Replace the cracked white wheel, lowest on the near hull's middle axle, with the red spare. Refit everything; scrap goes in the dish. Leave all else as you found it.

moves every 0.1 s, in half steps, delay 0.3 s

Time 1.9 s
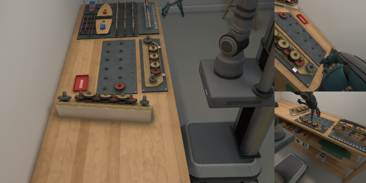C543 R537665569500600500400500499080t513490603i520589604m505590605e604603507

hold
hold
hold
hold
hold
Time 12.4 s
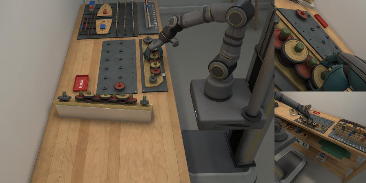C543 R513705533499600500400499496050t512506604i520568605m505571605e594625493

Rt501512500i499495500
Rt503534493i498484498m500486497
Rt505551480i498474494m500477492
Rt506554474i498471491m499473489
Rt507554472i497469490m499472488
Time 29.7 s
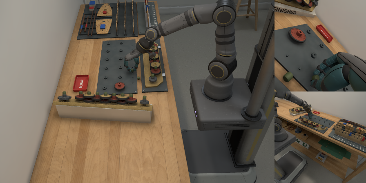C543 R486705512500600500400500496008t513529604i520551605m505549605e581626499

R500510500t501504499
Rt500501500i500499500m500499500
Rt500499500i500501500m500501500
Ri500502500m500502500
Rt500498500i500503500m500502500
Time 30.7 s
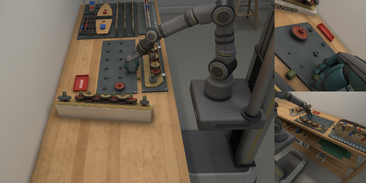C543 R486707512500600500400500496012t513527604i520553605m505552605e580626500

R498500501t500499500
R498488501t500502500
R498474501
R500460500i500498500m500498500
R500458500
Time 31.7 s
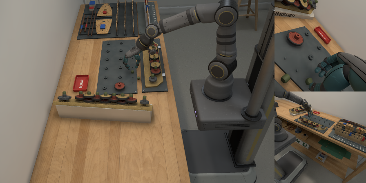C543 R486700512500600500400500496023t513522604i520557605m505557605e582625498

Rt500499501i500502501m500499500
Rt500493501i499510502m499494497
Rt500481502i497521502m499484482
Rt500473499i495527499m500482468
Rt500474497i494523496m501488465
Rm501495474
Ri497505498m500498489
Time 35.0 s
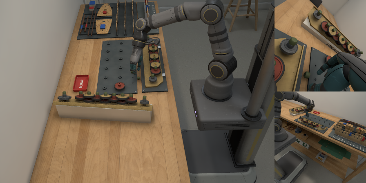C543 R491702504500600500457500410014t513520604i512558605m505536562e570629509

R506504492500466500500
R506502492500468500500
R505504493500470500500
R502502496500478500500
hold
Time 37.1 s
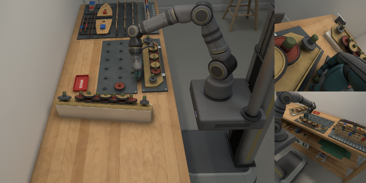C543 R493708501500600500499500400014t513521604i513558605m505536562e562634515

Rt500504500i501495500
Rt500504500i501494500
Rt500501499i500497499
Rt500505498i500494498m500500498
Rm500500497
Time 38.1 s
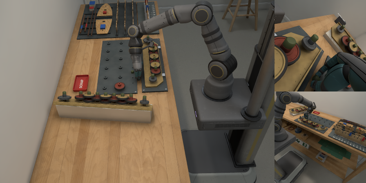C543 R493708501500600500498500400003t513527604i513550605m505537560e563634515

R498494501
R498488501
R500478500
R500472500
R498472501499510498500
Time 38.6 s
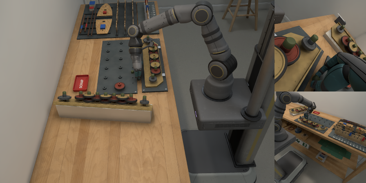C543 R493708501499600500498500400003t513527605i513550605m505537558e563634515

R497478505499518498500
R495484510500528500500
R492486515500532500500
R489490520500534500500
R487490525500536500500
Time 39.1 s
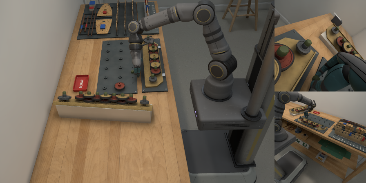C543 R493703501500600500492500400003t513527605i513550605m505537558e564632513

R485492529500538500500
R482494531500540500500
R480494535500542500500
R479496537500544500500
R477496541500544500500
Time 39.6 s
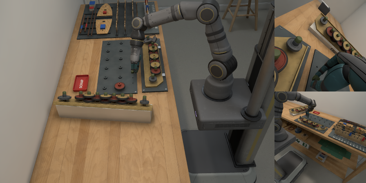C543 R490701507500600500463500407003t512527605i513550605m505537558e568630512

R477498541500544500500
R476498542500544500500
R476498542501546502500
R476500542501546502500
R477500541500546500500t502506498
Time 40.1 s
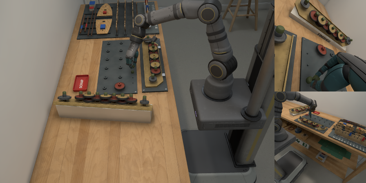C543 R486700514500600500438500422003t512527605i513550605m505537558e569630511

R477502541500544500500
R476502539500544500500
R477504538501542502500
R479506534500542500500t500505499
R482506531500540500500
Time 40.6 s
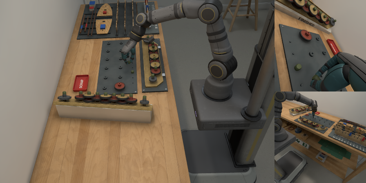C543 R480700524500600500413500450003t514528604i513550605m505537558e570630511

R484506527500538500500
R486508523501536502500
R489510520501534502500
R492512515500532500500
R494512511500530500500
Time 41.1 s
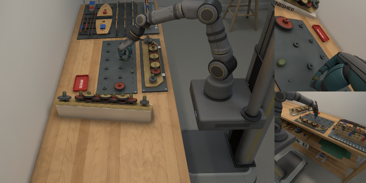C543 R476702530500600500403500475003t513527605i513550605m505537558e569630511

R497510505500520500500
hold
hold
hold
R499506498504500499500
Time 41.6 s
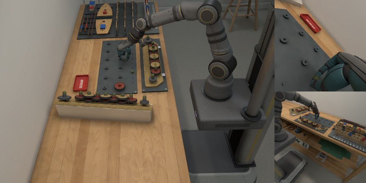C543 R475704533500600500400500496003t513527605i513550605m505537558e569630509

R499514498507500499500
R499518498510500499500
R500516500t500504499i501497499
Rt500501500i500499500
R500504500t500499500i500501500
Rt500499500i500501500
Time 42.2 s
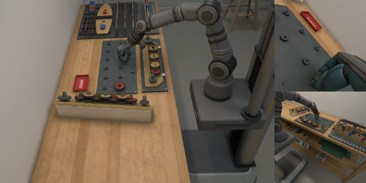C543 R475706532500600504400500496003t513527605i513550605m505537558e568630508

Rt500498500i499502500
Rt500498500i499503500
Rt500494500i499507500m500500501
Ri500508500m500500502
Ri500508500m500499503
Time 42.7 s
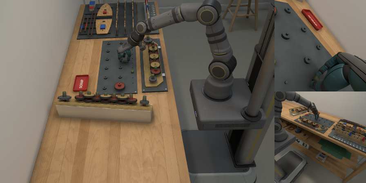C543 R475707532500600505400500496006t513526605i513551605m505537558e568630508

Rt500498500
R498500501503500500500m500500502
R499498498510500499500m500500502
R500498497520500499500
R500498494528500499500t500502500
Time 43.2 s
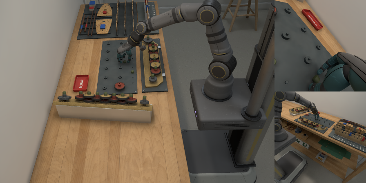C543 R475707532500600505400500496015t513520605i513560605m505536560e568630508

R500498494531500499500t500507499i500495499m500501499
R499498493534500500500i500494499m500500498
R499500493537500500500m500500497
R499500493540500500500t500497500i500501500m500500501
R499500493541500499500i500502501
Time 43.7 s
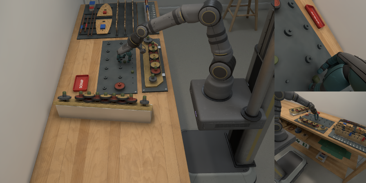C543 R475707532501598521400501497012t513523604i513559605m505536561e569629504

R499500493541500499500
R498500494541500499500
R499502496540500500500i500499500
R499502496537500500500t500499500
R499502496533500501500
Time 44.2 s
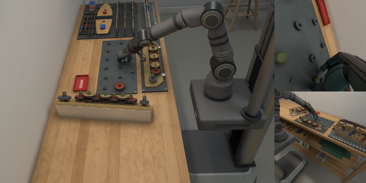C543 R475707531501589546400502497012t513522604i513558605m505536562e569628498

R497502497530500501500
hold
R497500500510500499500
hold
R500500500
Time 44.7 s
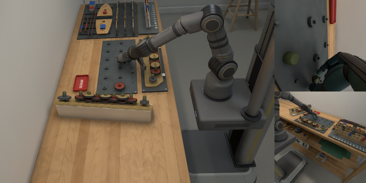C543 R475707531501574567400503498013t513521604i513558605m505536562e567629492

hold
hold
R500500503
R501502504t500502500i500497500
Rt500504500i500495500
Ri500495500
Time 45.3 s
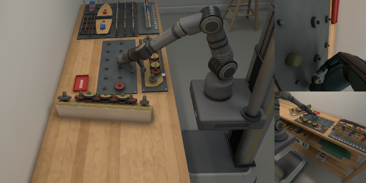C543 R475707531501571571400503498013t513521604i513558605m505536562e566629491

Rt500504500i500495500
Rt500503500i500495500
Rt500503500i501495500
Rt500503500i501494500
Ri501496499
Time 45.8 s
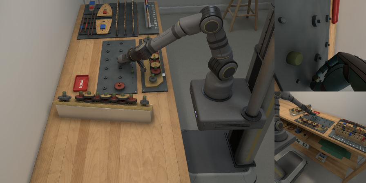C543 R475707531501571571400503498006t513525604i513552606m505536562e566629491

Rt500505499i500495498m500500498
Rm500500497
Rt501508498i501493498
Rm500500497
Rm500500497
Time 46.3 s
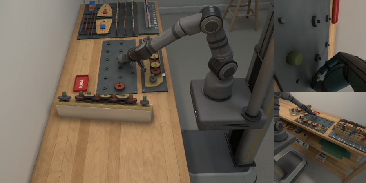C543 R475707531501571571400503498004t513526605i513549606m505536561e566629491

R500494500
R500488500
R500486503490500501500
R501486504480500501500
R502488506472500501500
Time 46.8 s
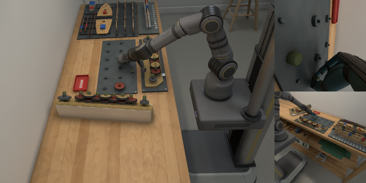C543 R475707531501571571400503498003t513527605i514549606m505537557e566629491

R504490505469500501500
R505490506464500502500
R507492505462500501500
R508490506459500501500
R508492506459498501500
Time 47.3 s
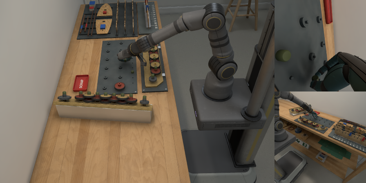C543 R476705532501583556400502498003t513527605i514549606m505537557e570628495

R509492508456498501500
R511494506456500501500
R511494506453500501500
R512496505452500502500
R511496506452498502500
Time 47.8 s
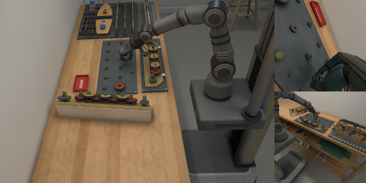C543 R478703532501596528400501497003t513527605i514549606m505537557e573627501

R511496506452498502500
R511498506452500502500
R511498506452500502500
R511500506453500501500
R511502506454500502500
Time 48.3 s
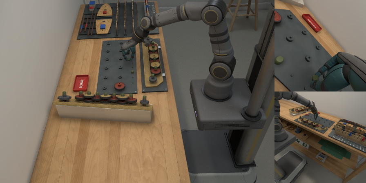C543 R481703532500600493400500497003t513527605i514549606m505537557e571628506

R512504508456500501500
R509502508456500501500
R509504508459500501500
R508504506459500501500
R507506505462500501500t502507498m500501499
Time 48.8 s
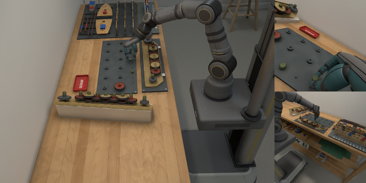C543 R483703533500593463400498497003t513527605i514549606m505537557e568630511

R507508505463500500500
R504510505466500500500
R503510503469500501500
hold
R501504502490500501500
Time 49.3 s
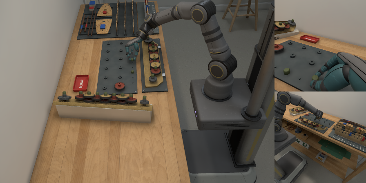C543 R485704533499577436400497498004t514527604i514549606m505538556e564635520

hold
hold
hold
R497504500506500500500
R497508500510500499500
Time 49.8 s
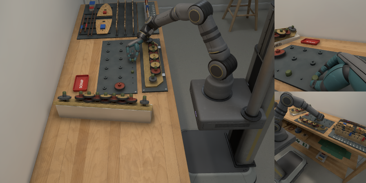C543 R485705533499571429400497498004t514527604i513549606m505538556e562637523

R497510500510500499500
R497512500
R498512501
R500512500t500505499i500495499
Rt500502500i500498500
Rt500499500i500501500
